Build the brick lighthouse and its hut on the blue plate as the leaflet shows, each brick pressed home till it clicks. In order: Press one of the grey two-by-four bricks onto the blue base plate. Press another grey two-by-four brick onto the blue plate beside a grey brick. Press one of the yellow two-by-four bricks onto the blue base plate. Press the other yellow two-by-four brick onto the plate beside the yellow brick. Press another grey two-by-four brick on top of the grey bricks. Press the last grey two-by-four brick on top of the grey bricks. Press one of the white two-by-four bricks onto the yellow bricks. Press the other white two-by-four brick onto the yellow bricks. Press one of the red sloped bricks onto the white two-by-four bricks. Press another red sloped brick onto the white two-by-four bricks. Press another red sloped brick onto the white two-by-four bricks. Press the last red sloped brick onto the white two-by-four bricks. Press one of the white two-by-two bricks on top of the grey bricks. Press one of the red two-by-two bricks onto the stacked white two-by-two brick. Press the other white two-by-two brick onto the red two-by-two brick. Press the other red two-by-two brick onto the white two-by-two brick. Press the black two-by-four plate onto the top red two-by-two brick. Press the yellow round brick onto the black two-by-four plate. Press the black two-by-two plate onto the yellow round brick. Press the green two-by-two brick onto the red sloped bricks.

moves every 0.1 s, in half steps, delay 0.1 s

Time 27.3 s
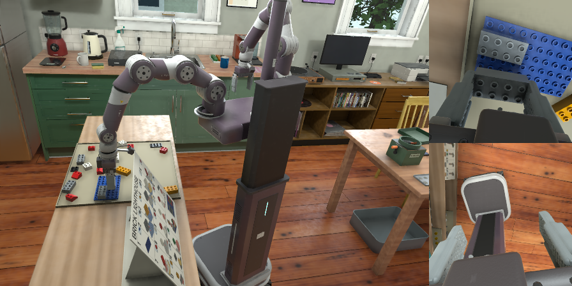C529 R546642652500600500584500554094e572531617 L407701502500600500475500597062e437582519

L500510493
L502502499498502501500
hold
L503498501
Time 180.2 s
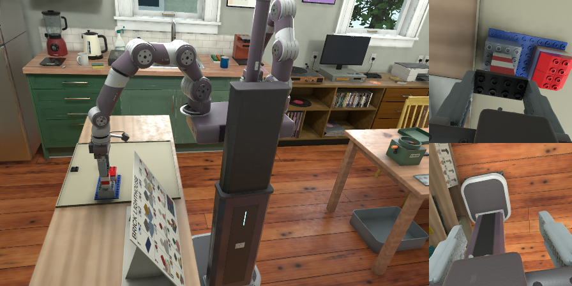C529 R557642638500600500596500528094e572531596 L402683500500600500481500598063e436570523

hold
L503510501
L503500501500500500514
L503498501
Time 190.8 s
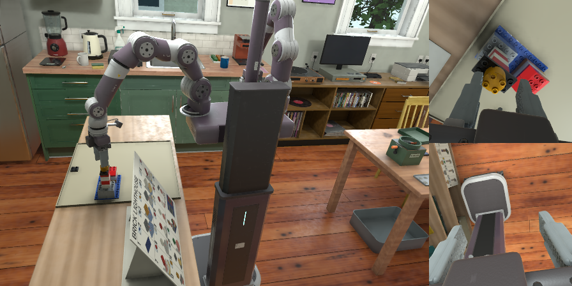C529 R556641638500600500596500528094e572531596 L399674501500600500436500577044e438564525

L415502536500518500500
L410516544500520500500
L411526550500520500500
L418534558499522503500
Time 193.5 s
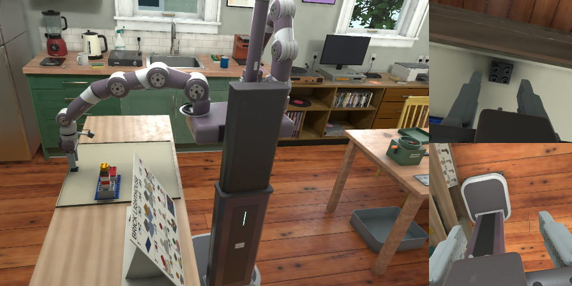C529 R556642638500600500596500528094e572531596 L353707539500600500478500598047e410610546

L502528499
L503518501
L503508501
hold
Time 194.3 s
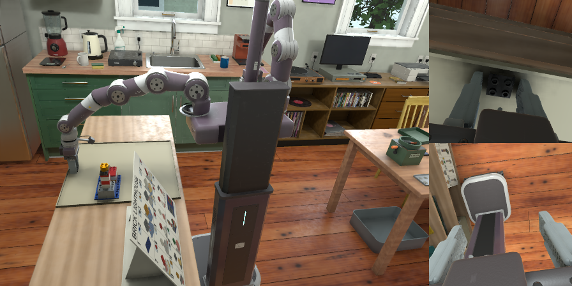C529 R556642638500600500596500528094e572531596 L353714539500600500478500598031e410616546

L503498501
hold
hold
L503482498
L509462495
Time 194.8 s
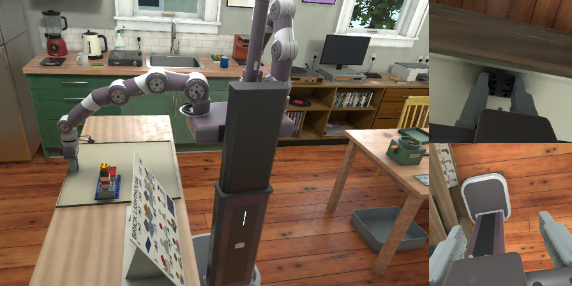C529 R556642638500600500596500528094e572531596 L353714539500600500478500598031e410617546

L523440484
L538426470
L551422461500502500500
L560424456
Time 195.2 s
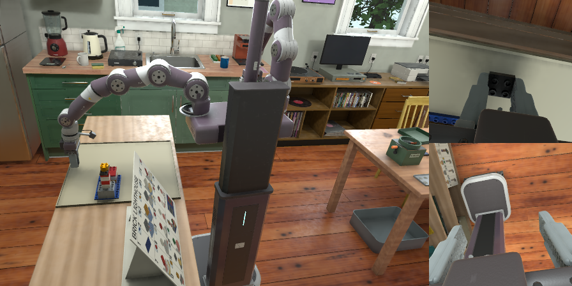C529 R556642638500600500596500528094e572531596 L357703536499600500478500598031e411602544

L566428450
L567430449
L569436448
L570438445
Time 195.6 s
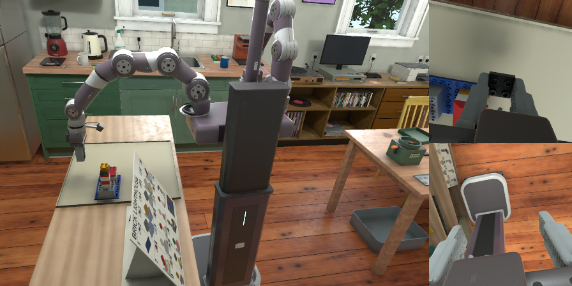C529 R556642638500600500596500528094e572531596 L370688526499600500479499598031e419582538

L571440444499502498500
L571444444
L575448442
L577452441
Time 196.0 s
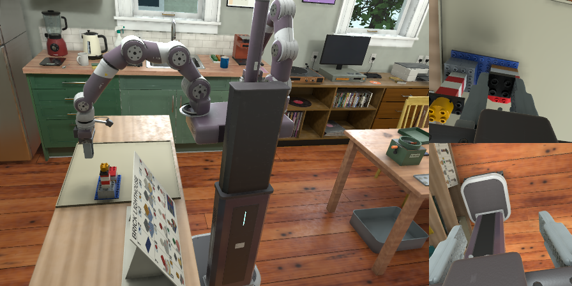C529 R556642638500600500596500528094e572531596 L384676515498600500480499598031e430568533

L574462445500502496500e543460475
L566472450e535470477
L548490463e522486482
L530508480e509500488
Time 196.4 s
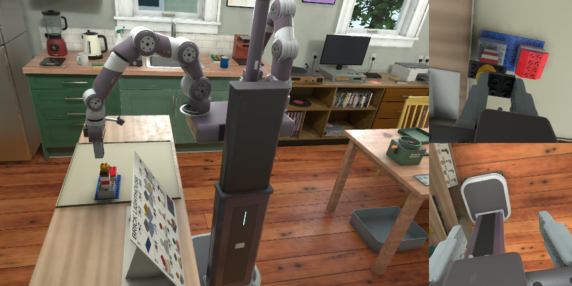C529 R556641638500600500596500528094e571531597 L399668503499600500481499598031e440559527

Re501504495 L514508492e500502493
L505502497
hold
hold
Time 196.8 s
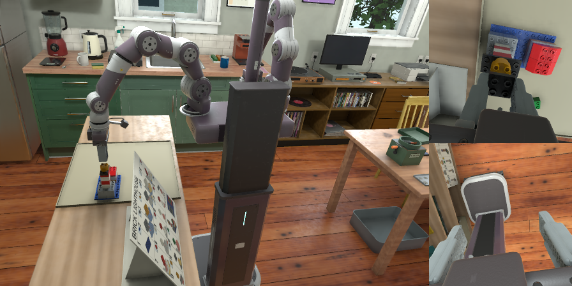C529 R556642638500600500596500528094e572531596 L403669500500600500481500598031e441559525

L501510502
L501524502
L501528502
L501522502
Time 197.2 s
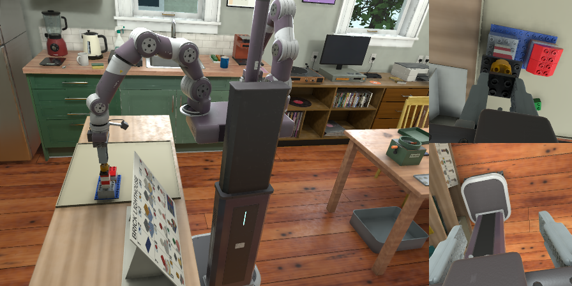C529 R556642638500600500596500528094e572531596 L403672500501600500481500598031e440561525

L501516502
L504510502
L501504502
hold
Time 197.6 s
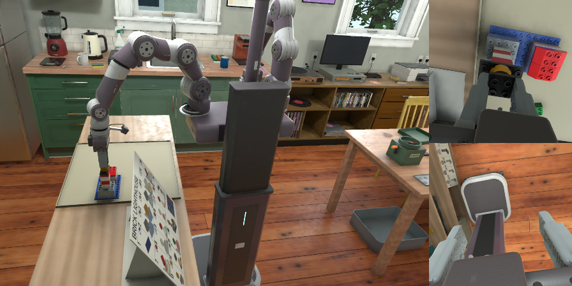C529 R556641638500600500596500528094e572531596 L403676501500600500481500598031e438563524

L500500500
L502500499
L502504499
L503510501
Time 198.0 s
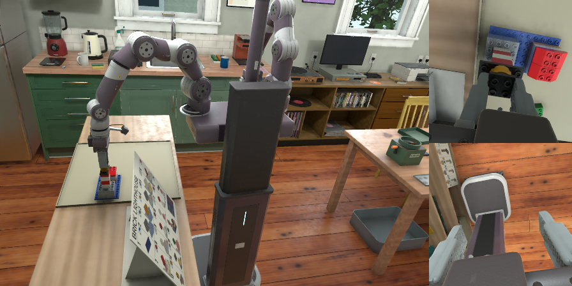C529 R556642638500600500596500528094e572531596 L402676500500600500481500598031e438563524

L503516501
L503520501
L503518501500500500500
L503522501
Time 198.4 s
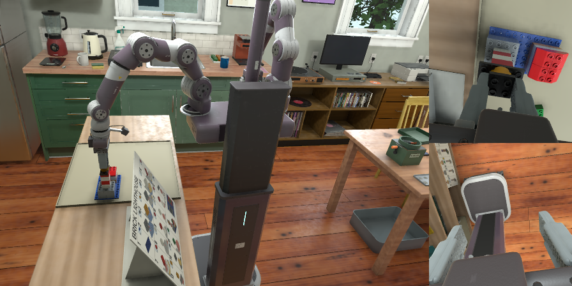C529 R557642638500600500596500528094e572531597 L402677500500600500481500598031e438564523

hold
hold
L503510501
L503500501499500498514
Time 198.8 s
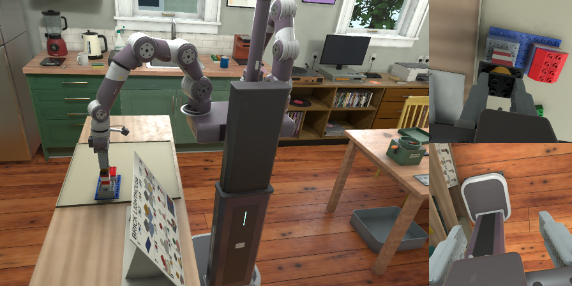C529 R557642638500600500596500528094e572531597 L402677500499600500481500598031e438564523

L503498501
L503496501500500500500
hold
L505494504
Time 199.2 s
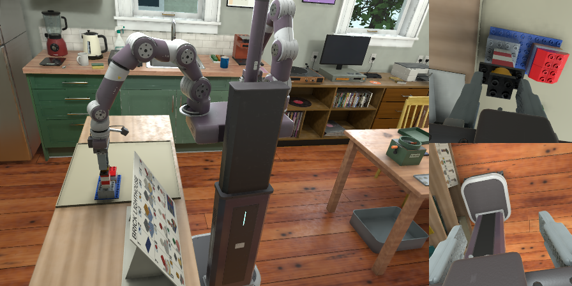C529 R556641638500600500596500528094e572531596 L402677500500600500481500598045e438564524

L507484508
L511472514
L530470536500496500500
L549478559500490500503
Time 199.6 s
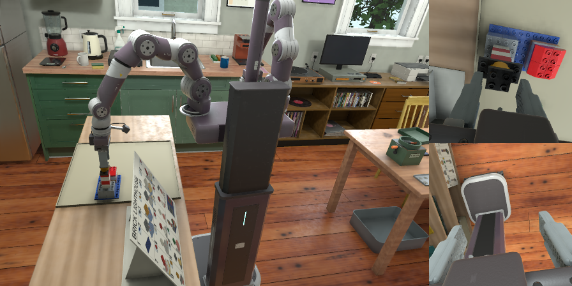C529 R556641638500600500596500528094e572531596 L403674502500600500481500598045e440561525

L563490575500486500500
L567504581500486500500
L566520580502486499500
L564532576502486499500
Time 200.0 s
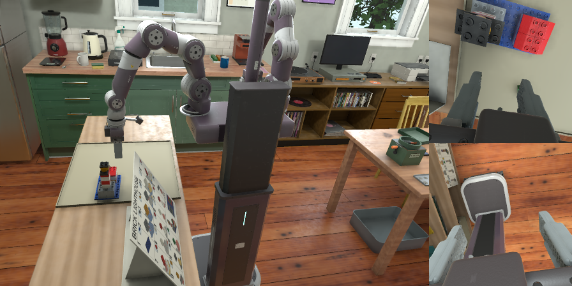C529 R556642638500600500596500528094e572531596 L415672516499600499472501596048e446554533

L561544573502486499500
L557554569502486499500
Re500498500 L550566561502486499500e480546521
Re500498500 L542576552500486500500e482562520
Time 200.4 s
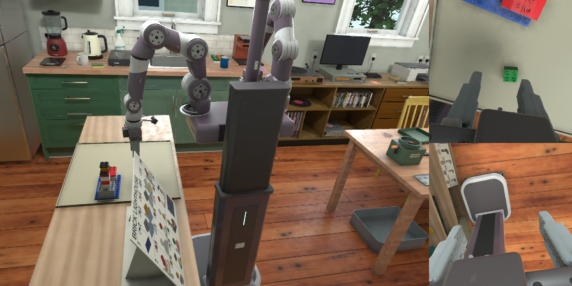C529 R556641638500600500596500528094e572531596 L427681531500600500462500593048e446556539

L531582537501486502500e461572509
L521580525501488502500e441574498
L513566513500492500500
L505546504
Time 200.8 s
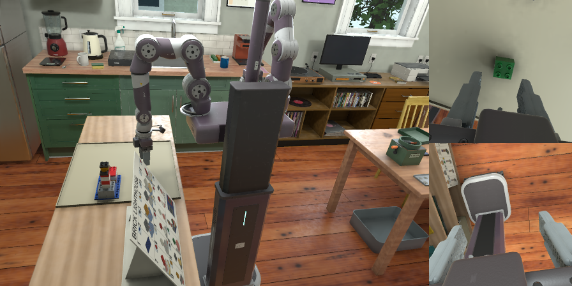C529 R556642638500600500596500528094e572531597 L434698540500600500453500588048e438571541

L503522501
hold
hold
hold
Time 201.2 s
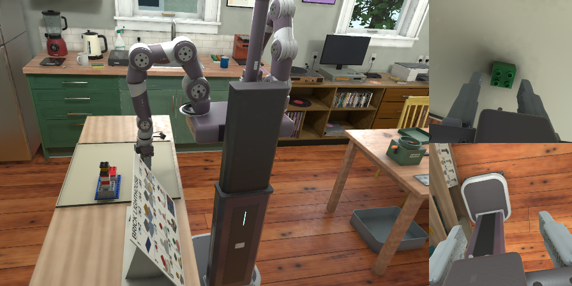C529 R556642638500600500596500528094e572531597 L435704541500600500452500588048e434577541

L499508503
L497520506
L498526504
L501528502
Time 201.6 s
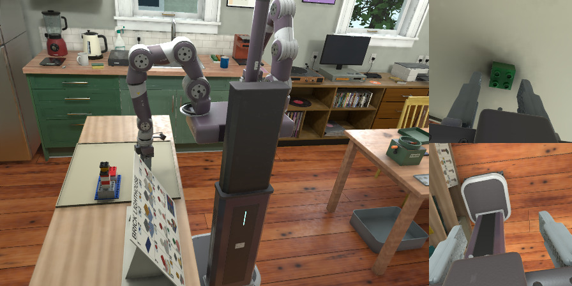C529 R556642638500600500596500528094e572531597 L435706541500600500452500588048e433579541

L501522502
L501514502
L503506501
hold
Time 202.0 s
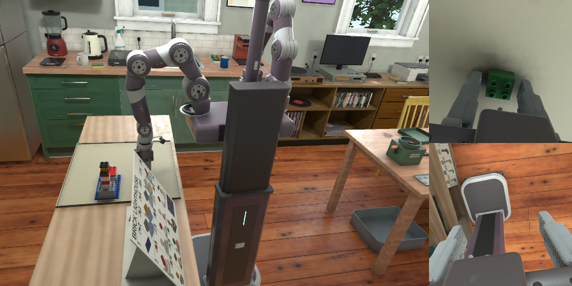C529 R556642638500600500596500528094e572531597 L434711542500600500452500588048e431584541

hold
L502498499500500500460
L502498499500500500460
L500500500500500500460
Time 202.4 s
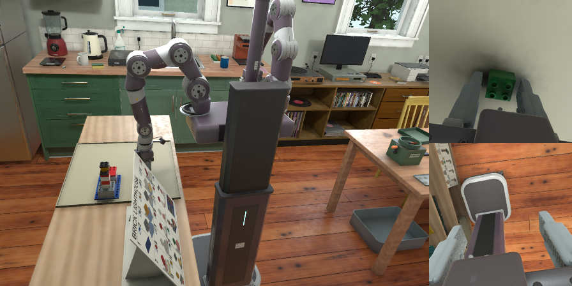C529 R556642638500600500596500528094e572531597 L435712541500600500452500588032e431584541

L501500502500500500490
L501500502500500500490
L503500501500500500490
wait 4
L496482498500502500500
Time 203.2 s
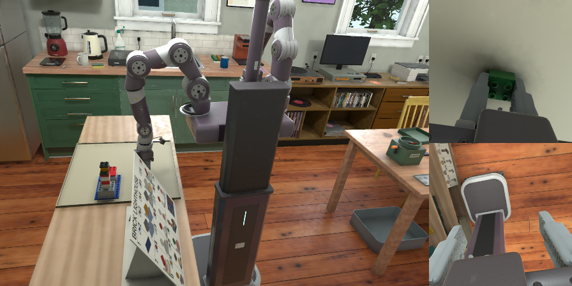C529 R556642638500600500596500528094e572531597 L434712541500600500452500588030e431584541

L490462494500504500500
L469444486500508500500
Re500500500 L448434475500514500500e501438490
L431432466500518500500
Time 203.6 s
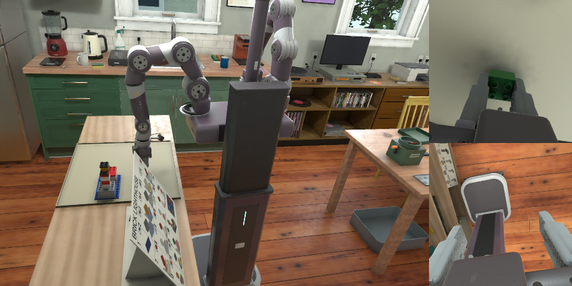C529 R556642638500600500596500528094e572531597 L431705540500600500455500589030e433578541

L422438462500520500500
L417444461500520500500
L414448460500520500500
L417460461500520500500
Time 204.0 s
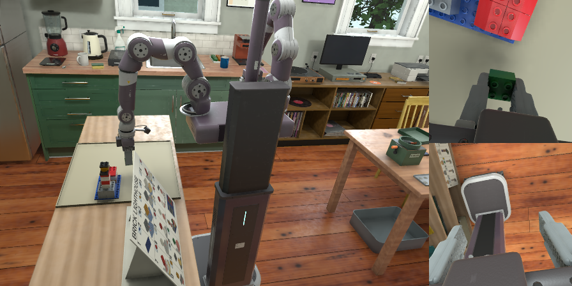C529 R556642638500600500596500528094e572531597 L415692532500600500468500595030e433567538

L423474464498516501500
L445494474498510501500
L468508484
L487510494
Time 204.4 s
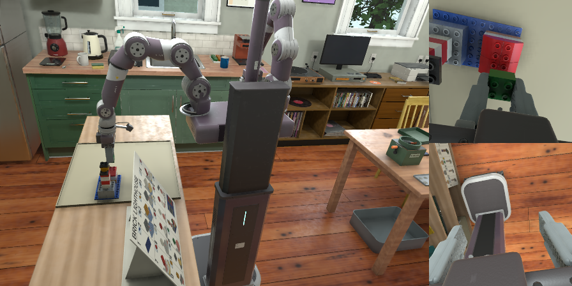C529 R556641638500600500596500528094e572531597 L399687525501600500479500598030e430567536

L497502499501502502500
hold
L503498501
L503500501
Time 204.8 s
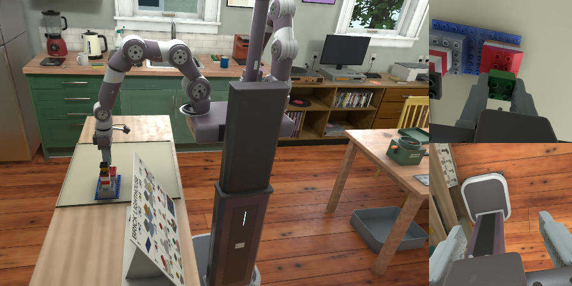C529 R556642638500600500596500528094e572531597 L397688524500600500480499598030e429569535

L503510501
L503522501
L503526501
L503522501
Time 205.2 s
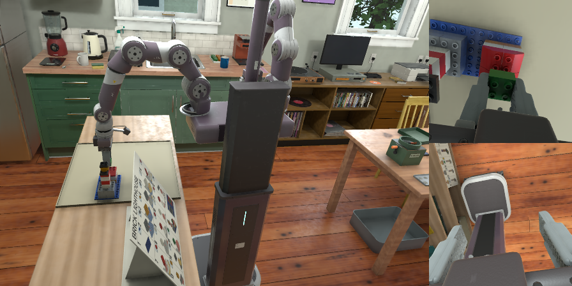C529 R556642638500600500596500528094e572531597 L398691524500600501480499598030e428571535

L505516501
L503510501
L501504502
hold
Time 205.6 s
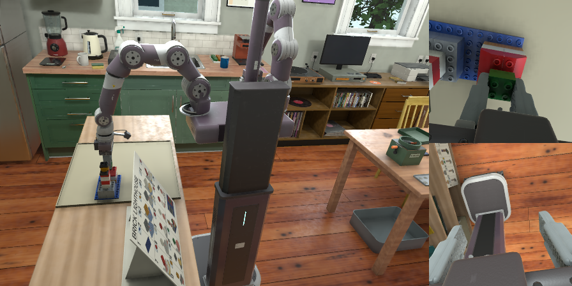C529 R556642638500600500596500528094e572531597 L398695524500600501480499598030e427574534

L502500499
hold
L502504499
L503510501
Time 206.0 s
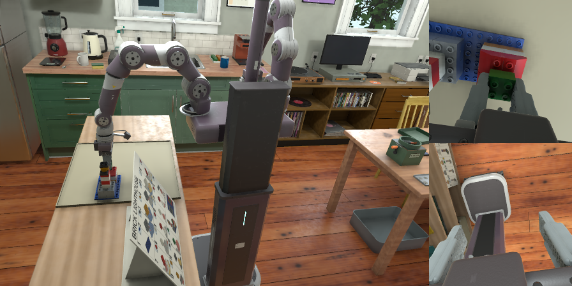C529 R556642638500600500596500528094e572531597 L398695524500600500480499598030e427574534

L503514501
L503520501
L503518501
L503520501
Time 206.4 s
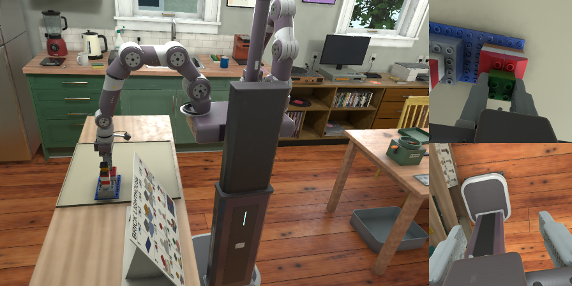C529 R557642638500600500596500528094e572531597 L398696524500600500480500598030e426576534

hold
hold
L503510501
L503500501500500500514
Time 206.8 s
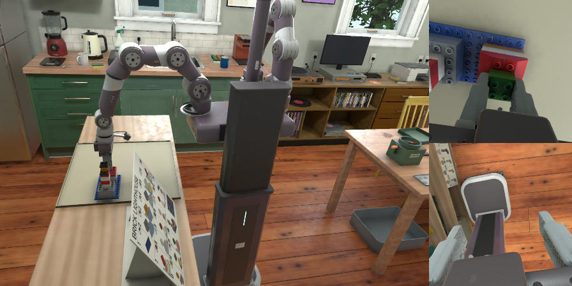C529 R557642638500600500596500528094e571531597 L398696524500600500480500598030e426576534

L504498502
L501496502
hold
L505492501
